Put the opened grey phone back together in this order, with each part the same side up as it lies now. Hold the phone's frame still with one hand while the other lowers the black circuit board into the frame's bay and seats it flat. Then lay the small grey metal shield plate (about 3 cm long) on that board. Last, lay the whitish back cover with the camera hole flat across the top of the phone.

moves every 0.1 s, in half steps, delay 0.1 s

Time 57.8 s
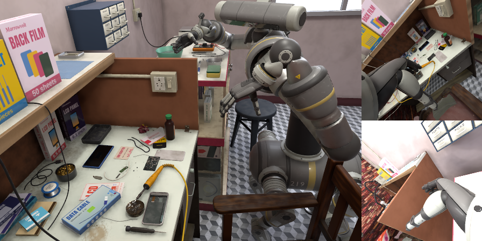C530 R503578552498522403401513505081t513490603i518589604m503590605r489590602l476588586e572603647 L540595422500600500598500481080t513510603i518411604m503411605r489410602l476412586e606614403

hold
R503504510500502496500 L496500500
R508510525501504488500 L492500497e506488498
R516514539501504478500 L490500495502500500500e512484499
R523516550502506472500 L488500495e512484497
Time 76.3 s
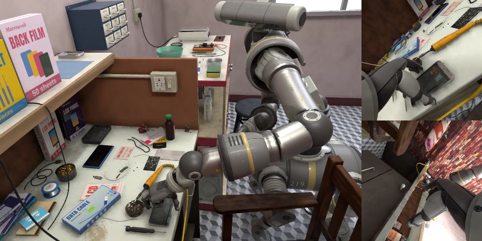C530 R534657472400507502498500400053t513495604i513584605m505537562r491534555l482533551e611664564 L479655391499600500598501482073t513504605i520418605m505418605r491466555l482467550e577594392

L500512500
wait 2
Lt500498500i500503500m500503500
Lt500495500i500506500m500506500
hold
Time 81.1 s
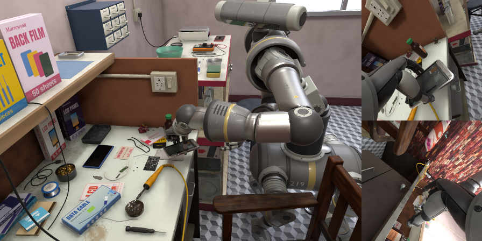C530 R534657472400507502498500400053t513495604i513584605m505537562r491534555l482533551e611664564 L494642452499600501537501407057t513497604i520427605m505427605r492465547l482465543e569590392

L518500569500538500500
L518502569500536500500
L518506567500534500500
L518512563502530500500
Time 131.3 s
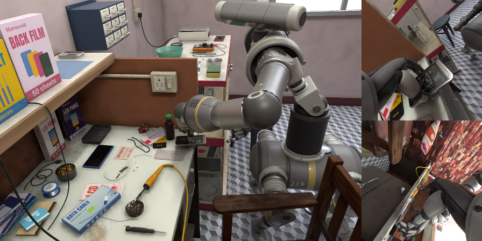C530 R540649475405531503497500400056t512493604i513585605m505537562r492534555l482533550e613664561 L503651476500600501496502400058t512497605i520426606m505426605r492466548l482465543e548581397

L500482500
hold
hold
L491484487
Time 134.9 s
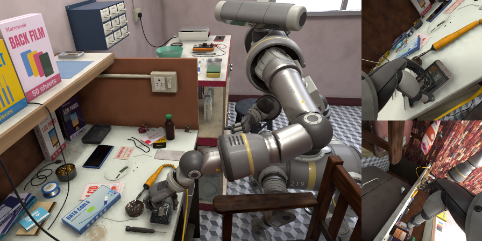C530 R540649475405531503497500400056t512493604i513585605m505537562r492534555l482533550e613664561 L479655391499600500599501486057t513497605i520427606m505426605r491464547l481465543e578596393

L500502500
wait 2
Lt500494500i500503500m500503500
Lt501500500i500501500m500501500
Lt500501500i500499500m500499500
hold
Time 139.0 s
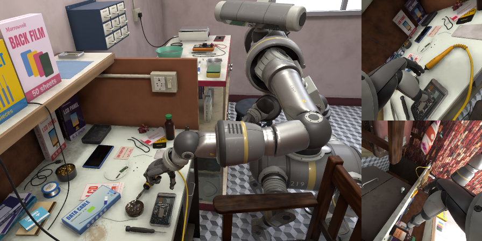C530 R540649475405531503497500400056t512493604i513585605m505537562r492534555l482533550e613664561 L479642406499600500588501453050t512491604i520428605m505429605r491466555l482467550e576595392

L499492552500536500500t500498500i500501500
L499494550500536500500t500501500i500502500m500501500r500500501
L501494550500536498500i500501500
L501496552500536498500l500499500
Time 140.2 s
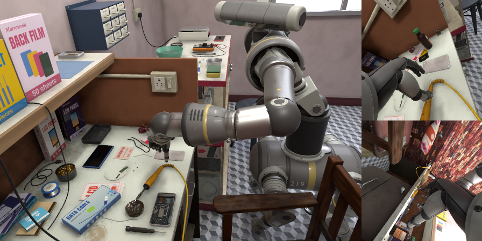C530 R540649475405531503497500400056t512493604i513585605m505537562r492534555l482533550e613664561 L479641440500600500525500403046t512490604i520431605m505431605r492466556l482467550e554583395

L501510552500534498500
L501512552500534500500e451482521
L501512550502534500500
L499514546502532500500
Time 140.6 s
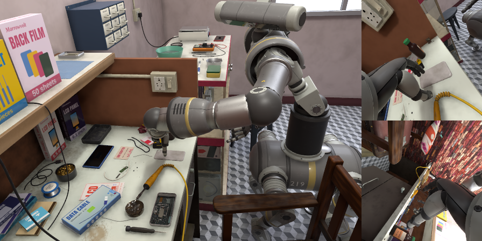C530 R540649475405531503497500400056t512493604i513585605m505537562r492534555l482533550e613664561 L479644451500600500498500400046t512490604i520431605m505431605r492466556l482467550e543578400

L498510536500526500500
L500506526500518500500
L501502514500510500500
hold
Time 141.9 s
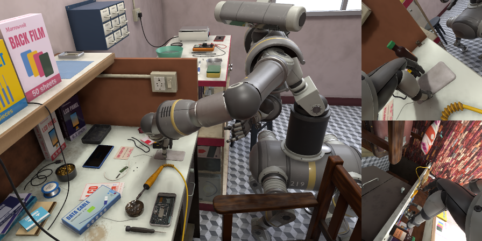C530 R540649475405531503497500400056t512493604i513585605m505537562r492534555l482533550e613664561 L480654458500600500481500402046t512490604i520431605m505431605r492466556l482467550e535578404

L512508497
L522504495
L530504494
L534504494
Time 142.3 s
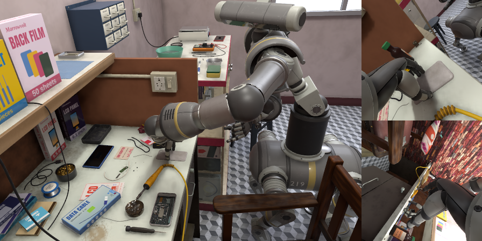C530 R540649475405531503497500400056t512493604i513585605m505537562r492534555l482533550e613664561 L484655457499600500481500402046t512490604i520431605m505431605r492466556l482467550e539579402

L535502492m500500501
L535502492
L535502492
L537502492
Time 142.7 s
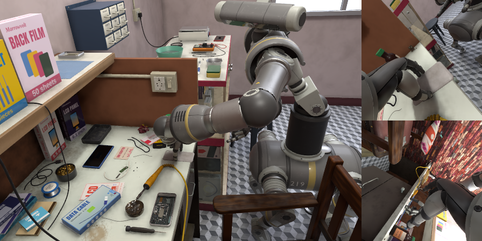C530 R540649475405531503497500400056t512493604i513585605m505537562r492534555l482533550e613664561 L492655456499600500481500402045t512490604i520431605m505432605r492466556l482467550e546581398

L532502494
L528502494
L522502495
L518502497
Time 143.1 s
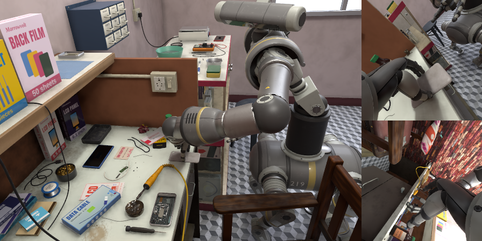C530 R540649475405531503497500400056t512493604i513585605m505537562r492534555l482533550e613664561 L498656454499600500481500402046t512490604i520431605m505431606r492466556l482467550e553584395

hold
hold
Lt501500500
hold
L500500498t501502501i500499500m500498500
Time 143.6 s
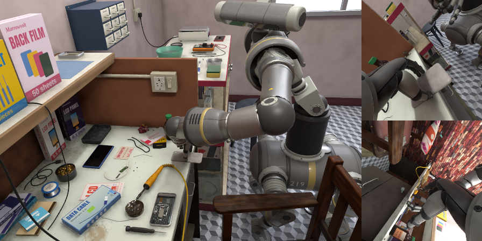C530 R540649475405531503497500400056t512493604i513585605m505537562r492534555l482533550e613664561 L499656454499600500481500402046t512490604i520431605m505431606r492466556l482467550e554584395

L502492498t501506501i500495500m500494500
L502484498t501510500i500492500m500490499
L508484499t500512500i500489500m500489500
L516488497t500509499i500491500m500491500
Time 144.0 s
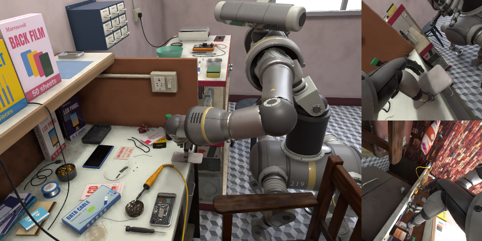C530 R540649475405531503497500400056t512493604i513585605m505537562r492534555l482533550e613664561 L500653454500600500481500402064t513499605i520423606m505422605r492466556l482467550e556585394

L520490497m500495500
L522492495
L522494495
L522494495
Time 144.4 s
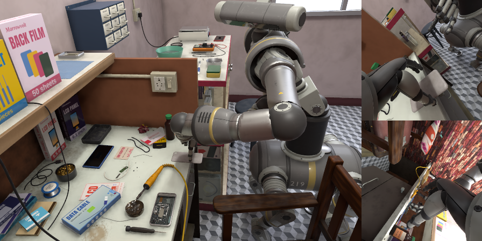C530 R540649475405531503497500400056t512493604i513585605m505537562r492534555l482533550e613664561 L505651453499600500481500402074t513504604i520418606m505417605r492466556l482467550e563589393

L514496499
hold
hold
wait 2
L502510494
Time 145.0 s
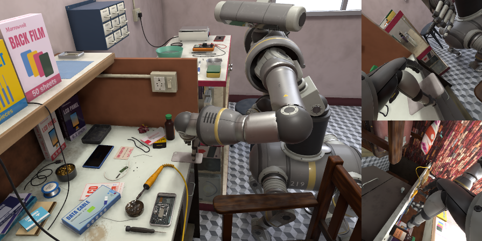C530 R540649475405531503497500400056t512493604i513585605m505537562r492534555l482533550e613664561 L507651453500600500481500402074t513504604i520418606m505417605r492466556l482467550e565590393

L503520490e500492498
L503522492e498492500
L502520496500500498500
L500516498
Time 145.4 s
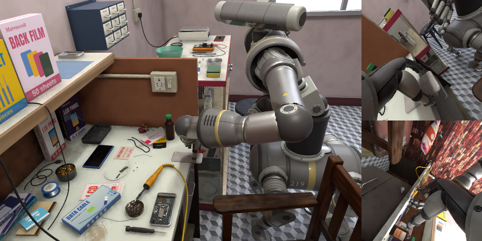C530 R540649475405531503497500400056t512493604i513585605m505537562r492534555l482533550e613664561 L507655451500600500481500402074t513504604i520418606m505417605r492466556l482467550e564589393

L500516498
L500514500
L500514500
hold
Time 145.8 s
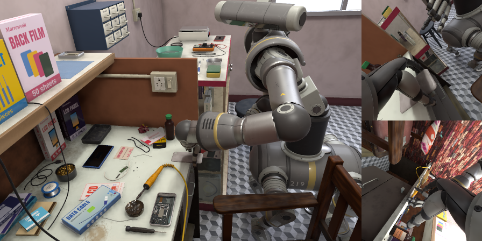C530 R540649475405531503497500400056t512493604i513585605m505537562r492534555l482533550e613664561 L507658451500600500481500402074t513504604i520418606m505417605r492466556l482467550e563588393

hold
hold
Lt500495500i500503500m500504500
Lt500492500i500506500m500507500
Lt500489500i500509500m500510500
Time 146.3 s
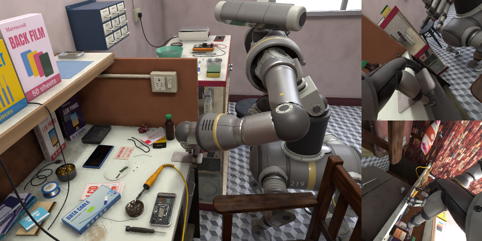C530 R540649475405531503497500400056t512493604i513585605m505537562r492534555l482533550e613664561 L507659451500600500481500402070t513502604i520420606m505419605r492466556l482467550e563588393

Lt499494500i500504500m500505500
Lt499495500i500504500m500505500
Li500499500m500501500
Lt501493500i500502500m500503500r500500498l500500499
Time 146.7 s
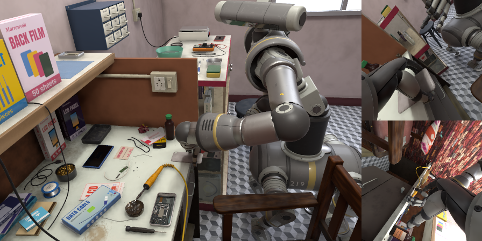C530 R540649475405531503497500400056t512493604i513585605m505537562r492534555l482533550e613664561 L507659451500600500481500402056t512495604i520425606m505426605r492466556l482467550e563588393

Ll500500498
Lt501493500i499504500m500503500r500500497
Lm500504500l501500498
Li500504500r500500498l501500498
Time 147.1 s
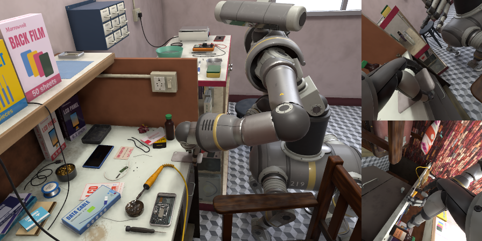C530 R540649475405531503497500400056t512493604i513585605m505537562r492534555l482533550e613664561 L507659451500600500481500402054t513493604i520426605m505428605r492466553l482467548e563588393

Lr500500498
hold
Lr500499498l500499498
hold
hold
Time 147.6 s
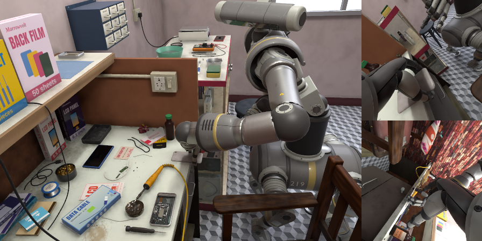C530 R540649475405531503497500400056t512493604i513585605m505537562r492534555l482533550e613664561 L507659451500600500481500402053t513493604i520426605m505428605r492466551l482466546e563588393

hold
hold
L500494500
L500484500
L500476500
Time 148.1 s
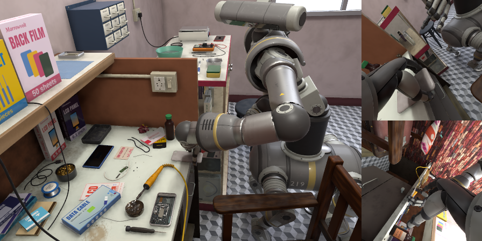C530 R540649475405531503497500400056t512493604i513585605m505537562r492534555l482533550e613664561 L507657451500600500481500402053t513493604i520426605m505428605r492465550l482466545e564589393

L498472500
L490472501
L478476503
L470480502
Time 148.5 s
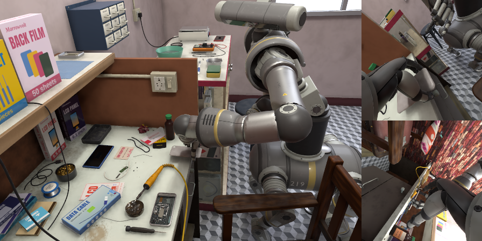C530 R540649475405531503497500400056t512493604i513585605m505537562r492534555l482533550e613664561 L505651451500600500481500402053t513493604i520426605m505428605r492465550l482466545e563588393

L468482502
L476486502
L488492501
hold
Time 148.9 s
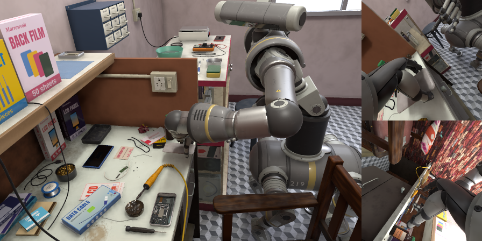C530 R540649475405531503497500400056t512493604i513585605m505537562r492534555l482533550e613664561 L500648452501600500481500402053t513493604i520426605m505428605r492465550l482466545e558586394

hold
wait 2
L493484490500498500500
L483466479500496500500
L480462471500488500500
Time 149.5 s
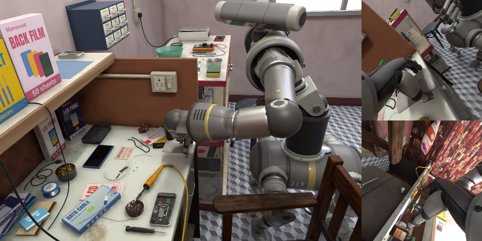C530 R540649475405531503497500400056t512493604i513585605m505537562r492534555l482533550e613664561 L498646450500600500482500402053t513493604i520426605m505428605r492465550l482466545e559586394

L480468465500478500500
L482480463500470500500
L484492467500466500500
L486498467498464500500
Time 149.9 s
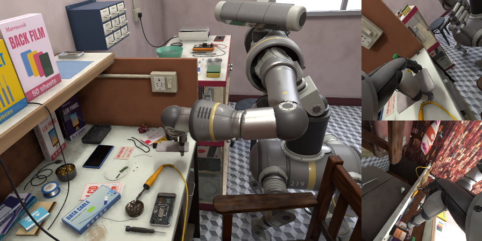C530 R540649475405531503497500400056t512493604i513585605m505537562r492534555l482533550e613664561 L494640443500600500500500400053t513493604i520426605m505428605r492465550l482466545e564589393

L488498467498464500500
L490500469500464502500
L490500469500462502500e528510498
L490500469500462500500
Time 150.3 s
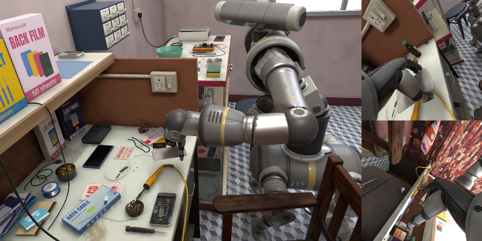C530 R540649475405531503497500400056t512493604i513585605m505537562r492534555l482533550e613664561 L492640436500600500527500404053t513493604i520426605m505428605r492465550l482466545e571592392

L490500467500464500500
L488500467500464500500
L488500467500462500500
L490500469500462500500
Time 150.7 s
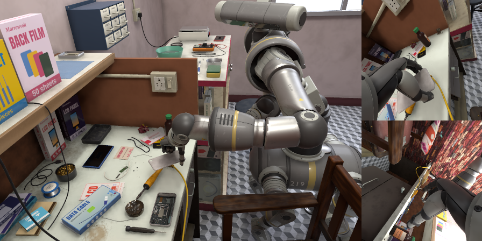C530 R540649475405531503497500400056t512493604i513585605m505537562r492534555l482533550e613664561 L489640428500600500553500415053t513493604i520426605m505428605r492465550l482466545e576594392

L490500469498464500500
L490500469498464500500
L490500469500462502500
L490500467500462502500
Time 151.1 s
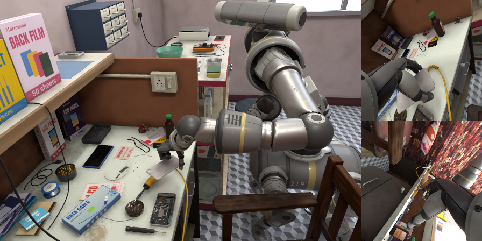C530 R540649475405531503497500400056t512493604i513585605m505537562r492534555l482533550e613664561 L487640422500600500575500434053t513493604i520426605m505428605r492465550l482466545e580596393

L490500467500464500500
L488500469500464500500e508494499
L488500467500462500500
L490500467500464500500
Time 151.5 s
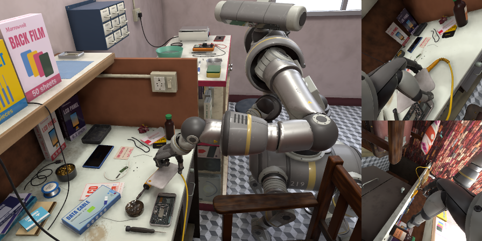C530 R540649475405531503497500400056t512493604i513585605m505537562r492534555l482533550e613664561 L485640415500600500591500458053t513493604i520426605m505428605r492465550l482466545e582596393

L488502465498466500500
L489510459498468500500
L487516455500472500500
L489522455500484500500
